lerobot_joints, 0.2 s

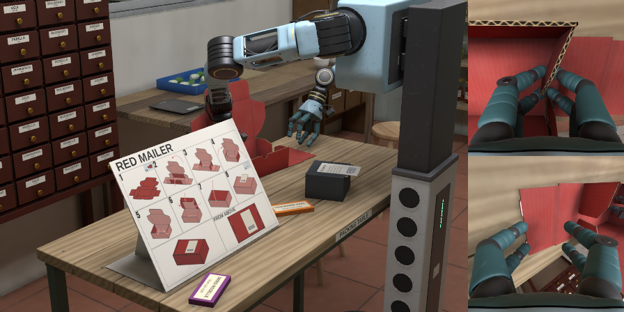R joints 27 64 -62 104 90 -45 -59, 397 -195 52, 10 56 -82, 15 81 57, 49, tips 19 -33 131, 19 32 131, -19 33 131, -19 -33 131. L joints 78 22 -120 74 96 -62 -49, 449 133 20, -17 3 -98, 18 98 0, 0, tips 19 9 131, 19 -6 131, -19 -6 130, -19 8 130. Torso joints 774. Base. Camera -692 1664 739, 56 -76 -33, -81 -59 -1
{"right_j1.pos": 27.4, "right_j2.pos": 64.3, "right_j3.pos": -61.6, "right_j4.pos": 103.7, "right_j5.pos": 89.6, "right_j6.pos": -44.6, "right_j7.pos": -58.9, "right_grip.pos": 44, "right_thumb_x.pos": 18.8, "right_thumb_y.pos": -32.6, "right_thumb_z.pos": 130.7, "right_index_x.pos": 18.6, "right_index_y.pos": 32.4, "right_index_z.pos": 130.7, "right_middle_x.pos": -18.6, "right_middle_y.pos": 32.8, "right_middle_z.pos": 131.0, "right_ring_x.pos": -18.6, "right_ring_y.pos": -32.8, "right_ring_z.pos": 130.7, "left_j1.pos": 78.3, "left_j2.pos": 21.5, "left_j3.pos": -119.9, "left_j4.pos": 73.6, "left_j5.pos": 96.3, "left_j6.pos": -61.6, "left_j7.pos": -48.9, "left_grip.pos": 0, "left_thumb_x.pos": 18.9, "left_thumb_y.pos": 9.0, "left_thumb_z.pos": 131.1, "left_index_x.pos": 18.6, "left_index_y.pos": -6.1, "left_index_z.pos": 130.6, "left_middle_x.pos": -18.6, "left_middle_y.pos": -5.9, "left_middle_z.pos": 129.7, "left_ring_x.pos": -18.6, "left_ring_y.pos": 8.1, "left_ring_z.pos": 129.8, "t1.pos": 773.9, "forward.pos": 0.0, "left.pos": 0.0, "turn_left.pos": 0.0}

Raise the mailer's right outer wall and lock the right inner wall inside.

{"right_j1.pos": 27.6, "right_j2.pos": 63.8, "right_j3.pos": -61.6, "right_j4.pos": 103.1, "right_j5.pos": 89.7, "right_j6.pos": -44.9, "right_j7.pos": -59.0, "right_grip.pos": 44, "right_thumb_x.pos": 18.8, "right_thumb_y.pos": -32.5, "right_thumb_z.pos": 130.7, "right_index_x.pos": 18.6, "right_index_y.pos": 32.8, "right_index_z.pos": 130.8, "right_middle_x.pos": -18.6, "right_middle_y.pos": 33.2, "right_middle_z.pos": 131.0, "right_ring_x.pos": -18.6, "right_ring_y.pos": -33.2, "right_ring_z.pos": 130.7, "left_j1.pos": 76.7, "left_j2.pos": 20.3, "left_j3.pos": -119.7, "left_j4.pos": 70.7, "left_j5.pos": 97.4, "left_j6.pos": -62.0, "left_j7.pos": -50.8, "left_grip.pos": 0, "left_thumb_x.pos": 18.9, "left_thumb_y.pos": -0.8, "left_thumb_z.pos": 126.9, "left_index_x.pos": 18.6, "left_index_y.pos": 4.0, "left_index_z.pos": 125.3, "left_middle_x.pos": -18.6, "left_middle_y.pos": 5.5, "left_middle_z.pos": 125.3, "left_ring_x.pos": -18.6, "left_ring_y.pos": -4.3, "left_ring_z.pos": 124.5, "t1.pos": 773.0, "forward.pos": 0.0, "left.pos": 0.0, "turn_left.pos": 0.0}
